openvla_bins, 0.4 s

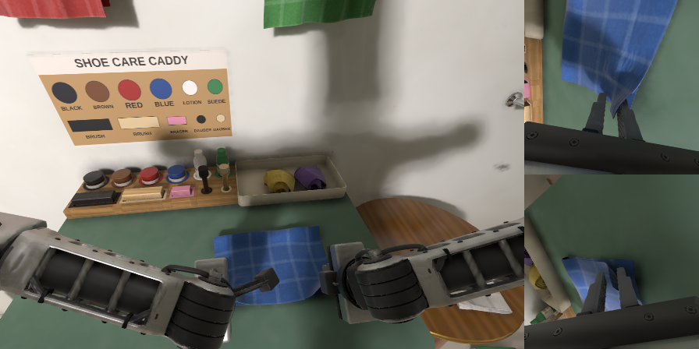R 133 199 495, -8 32 95, 10 95 -31, 18. L -81 216 474, -7 31 95, 10 95 -31, 18. Base. Head -10 37. Camera 1266, 0 -80 -60

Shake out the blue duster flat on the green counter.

131 126 102 119 131 125 42 130 125 102 118 129 127 42 128 128 128 128 128
